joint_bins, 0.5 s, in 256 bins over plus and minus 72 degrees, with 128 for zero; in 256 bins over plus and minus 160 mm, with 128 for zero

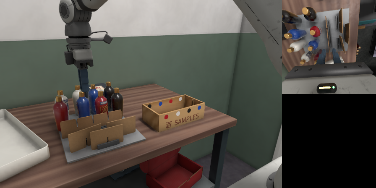R joints -27 34 83 -1 63 -60, 598 270 177, 0 -1 -100, -100 5 0, 22. Torso joints 455. Base. Camera -11 407 363, 82 -46 -33, -49 -87 0

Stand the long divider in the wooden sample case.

127 132 131 128 121 129 51 128 128 128 128
